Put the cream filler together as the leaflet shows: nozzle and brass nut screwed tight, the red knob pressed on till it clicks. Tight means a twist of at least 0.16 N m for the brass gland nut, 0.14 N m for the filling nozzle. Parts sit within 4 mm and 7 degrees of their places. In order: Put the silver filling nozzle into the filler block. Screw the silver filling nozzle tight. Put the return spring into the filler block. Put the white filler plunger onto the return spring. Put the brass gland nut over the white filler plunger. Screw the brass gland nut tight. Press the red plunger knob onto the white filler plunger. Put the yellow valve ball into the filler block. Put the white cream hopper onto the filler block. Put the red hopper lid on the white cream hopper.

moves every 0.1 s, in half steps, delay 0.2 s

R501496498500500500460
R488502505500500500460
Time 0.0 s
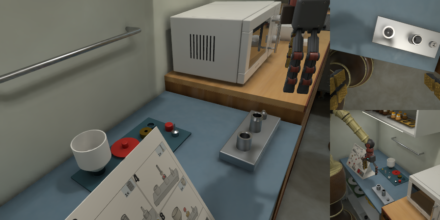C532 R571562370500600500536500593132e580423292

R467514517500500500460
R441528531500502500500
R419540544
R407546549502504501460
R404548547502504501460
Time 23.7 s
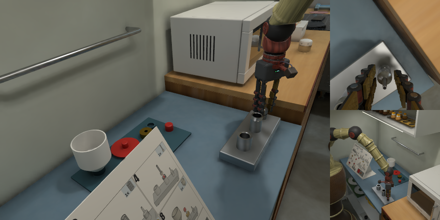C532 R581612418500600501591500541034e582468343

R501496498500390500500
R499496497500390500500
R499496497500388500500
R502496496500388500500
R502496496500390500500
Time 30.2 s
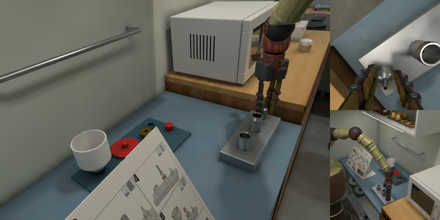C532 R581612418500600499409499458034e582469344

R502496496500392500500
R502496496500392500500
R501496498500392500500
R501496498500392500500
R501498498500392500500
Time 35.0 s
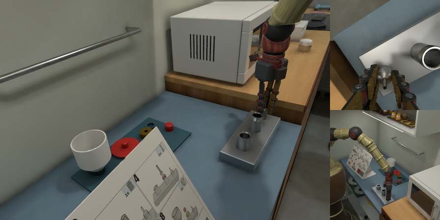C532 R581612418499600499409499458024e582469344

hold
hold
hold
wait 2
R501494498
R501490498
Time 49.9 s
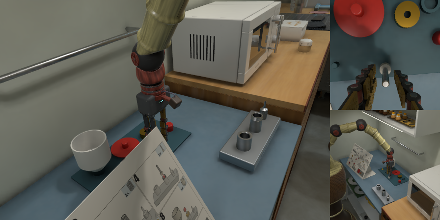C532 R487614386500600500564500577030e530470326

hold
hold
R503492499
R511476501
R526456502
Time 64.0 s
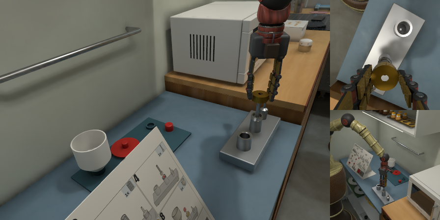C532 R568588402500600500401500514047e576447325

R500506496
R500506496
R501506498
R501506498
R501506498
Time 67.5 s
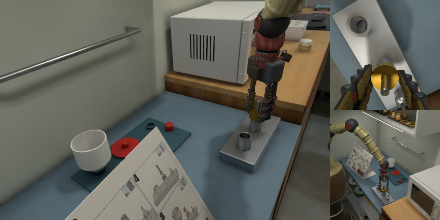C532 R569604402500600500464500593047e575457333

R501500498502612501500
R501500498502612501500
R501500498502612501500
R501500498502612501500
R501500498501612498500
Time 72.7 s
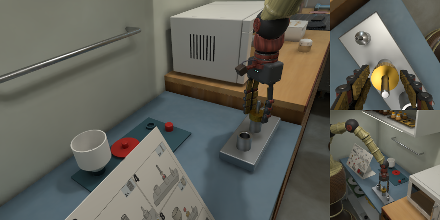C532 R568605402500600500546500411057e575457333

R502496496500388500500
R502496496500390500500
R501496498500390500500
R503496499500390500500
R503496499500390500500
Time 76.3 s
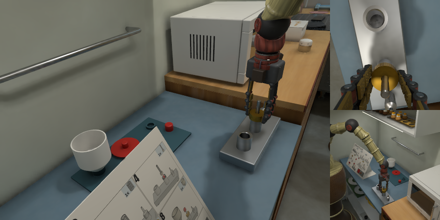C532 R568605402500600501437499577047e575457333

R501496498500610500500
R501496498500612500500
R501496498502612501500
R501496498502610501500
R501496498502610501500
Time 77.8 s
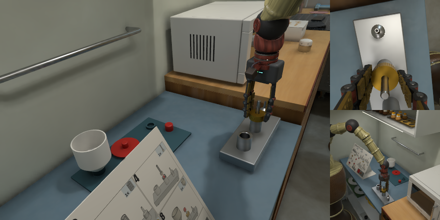C532 R568606402500600499564499423047e575458333

R501498498502610501500
R501496498502610501500
R501496498500610500500
R501496498501612498500
R501496498501612498500
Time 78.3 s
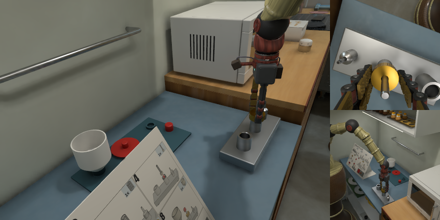C532 R568606402500600499466499406047e575458333

R501498498502600501500
R501496498502560501500
hold
hold
R501496498500500500510
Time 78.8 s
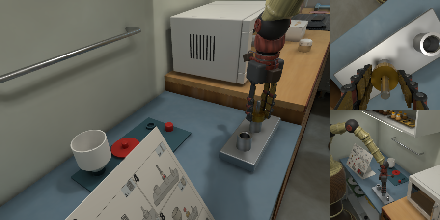C532 R568606402499600500406499467047e575458333

hold
hold
hold
hold
R502498496
hold
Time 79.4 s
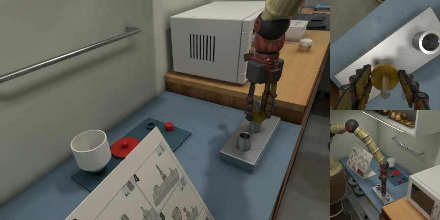C532 R568606402499600500405499468053e575458333

R502496496500470500500
R502496496500426500500
R501496498500398500500
R501496498500390500500
R501496498500390500500
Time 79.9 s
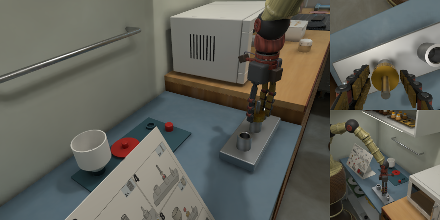C532 R569606402500600499423499437057e575458333

R502496496500390500500
R502496496500388500500
R501496498500388500500
R501498498500390500500
R501498498500390500500
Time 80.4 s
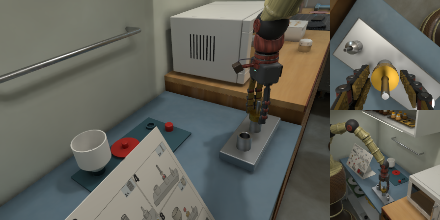C532 R569606402500600499516499401057e575458333

R502496496500390500500
R502496496500390500500
R502496496500388500500
R501496498500388500500
R501496498500390500500
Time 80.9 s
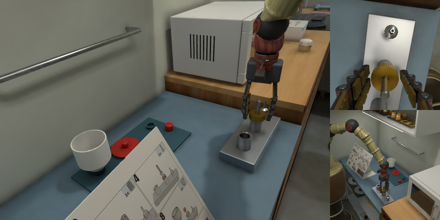C532 R569606402501600500593499464057e575458333

R501496498500390500500
R501496498500390500500
R501496498500390500500
R502498496500388500500
R502498496500388500500
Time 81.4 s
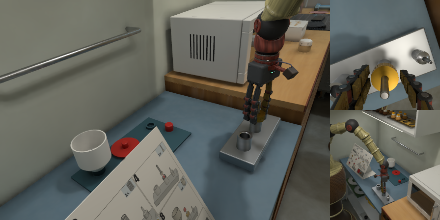C532 R569606402500600500578500562057e575457333

R499496497500390500500
R499496497500390500500
R501496498500390500500
R501496498500390500500
R501496498500390500500
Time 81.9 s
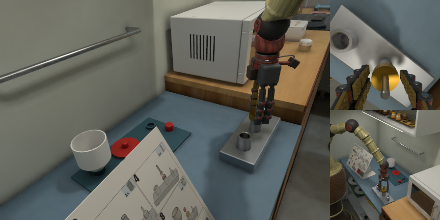C532 R568606402500600500485500599057e575457333

R502496496500388500500
R502496496500388500500
R501496498500390500500
R499496497500418500500
R499496497500464500500
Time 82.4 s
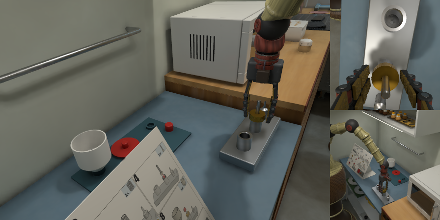C532 R569606402500600500407500537057e575458333

R502496496500492500500
hold
R502498496502500501487
hold
R501496498500502500500
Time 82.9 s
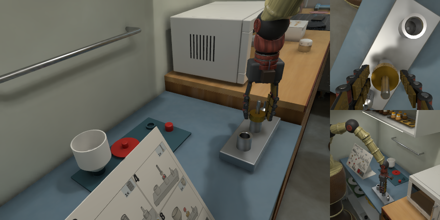C532 R568606402500600500401500510057e575458333

hold
hold
hold
hold
hold
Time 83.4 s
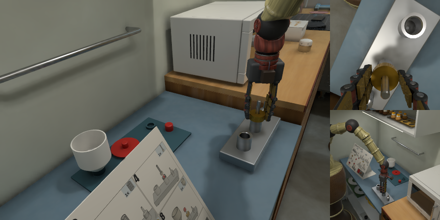C532 R568606402500600500401500511047e575458333

hold
R502496496500528500500
R502496496500574500500
R502496496500602500500
R502496496500610500500
R502496496502610501500
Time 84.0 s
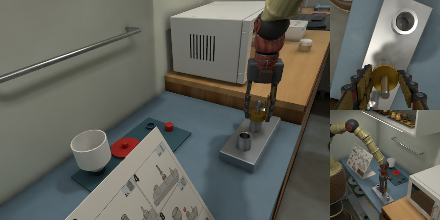C532 R568606402500600500407500536047e575458333

R502496496502610501500
R502496496500612500500
R502496496500612500500
R502496496500610500500
R502496496500610500500
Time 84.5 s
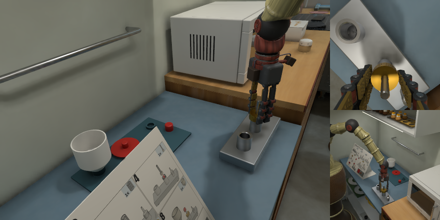C532 R568606402500600501484499599047e575457333

R501496498500612500500
R501496498500612500500
R501496498502610501500
R501496498502610501500
R501496498500610500500
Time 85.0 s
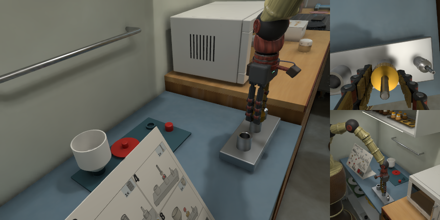C532 R569606402501600500577500563047e575458333

R501496498500610500500
R501496498502612501500
R501496498503612499500
R501496498500610500500
R501496498500610500500
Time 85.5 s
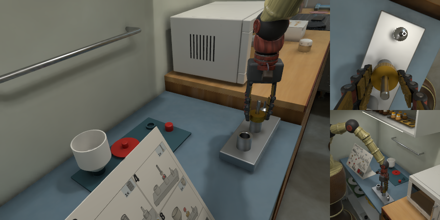C532 R569606402500600500594500465047e575458333

R501496498500612500500
R501496498501612498500
R501496498501610498500
R501496498502610501500
R501496498502612501500
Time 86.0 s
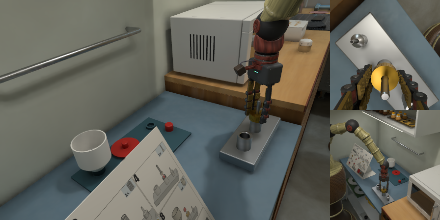C532 R568606402500600499517499401047e575458333

R501496498500612500500
R501496498501610498500
R502496496501610498500
R502496496502582501500
R502496496502538501500
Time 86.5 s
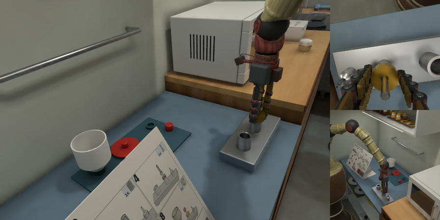C532 R568606402500600499424499435047e575458333

hold
hold
R502496496498500499510
hold
hold
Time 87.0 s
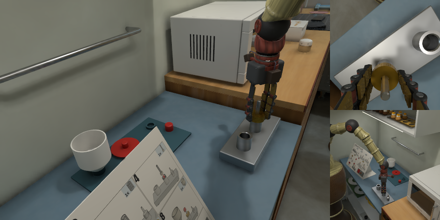C532 R568606402499600500405499468047e575458333

hold
hold
hold
R500498500500490500500
R500498500500452500500
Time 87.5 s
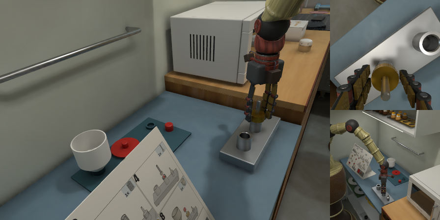C532 R569606402500600499405499468057e575458333

R501496498500416500500
R501494498502400501500
R502496496502398501500
R502496496500398500500
R501496498500398500500
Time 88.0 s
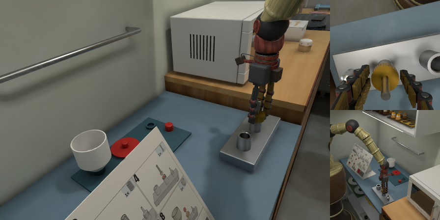C532 R568606402500600499434499425057e575458333

R501496498500398500500
R502498496500398500500
R501496498500398500500
R501496498500408500500
R501496498500444500500
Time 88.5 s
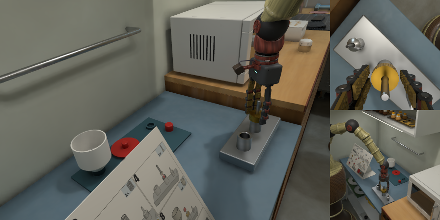C532 R569606402500600500524500403057e575458333

hold
R502496496500498500500
hold
R501496498500500500482
hold
hold
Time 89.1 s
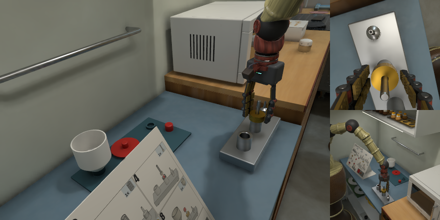C532 R569606402500600500563500423057e575458333

hold
hold
hold
hold
hold
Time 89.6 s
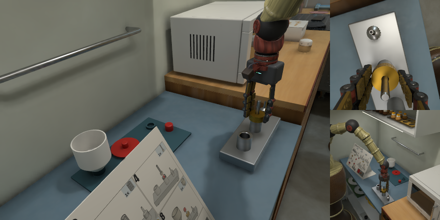C532 R569606402500600500564499423047e575458333

hold
hold
R501496498500510500500
R501496498500546500500
R501498498500582500500
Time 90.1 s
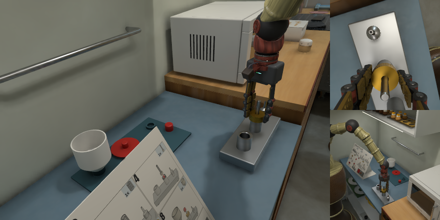C532 R569606402500600500563499422046e575458333

R501498498500598500500
R501498498500600500500
R501498498500600500500
R501498498500600500500
R501498498500600500500
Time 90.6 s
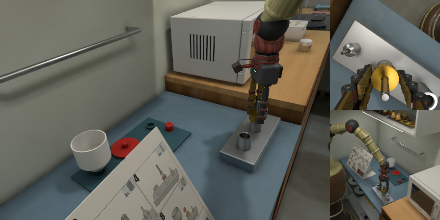C532 R569606402500600499489499401046e575458333

R501498498501590498500
R501498498501556498500
hold
hold
R502496496500502500513
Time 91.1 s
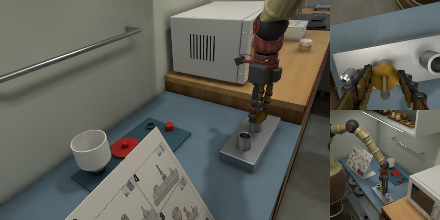C532 R568606402500600499428500431047e575458333

hold
hold
hold
R502496496
hold
hold
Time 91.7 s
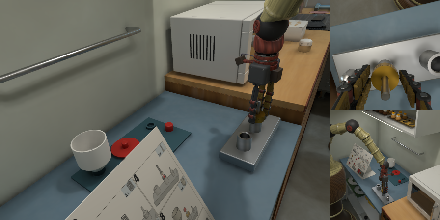C532 R569606402500600499427500432058e575458333

R501480498
R501452498
R501430498
R502422496
R489430499500494500500
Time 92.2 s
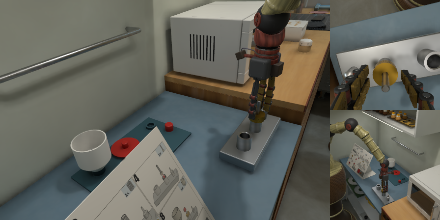C532 R568600402500600500427500432060e575456331

R470440505500486500500
R440460512500470500500
R410480521500452500500
R395502525497442501500
R398520524499436502500
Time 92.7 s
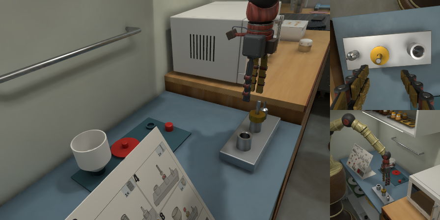C532 R559585404500600500439500420060e573448325

R407532519499434502500
R414534514502434501500
R416534511502434501500
R415534508501434503500
R411534511501434503500
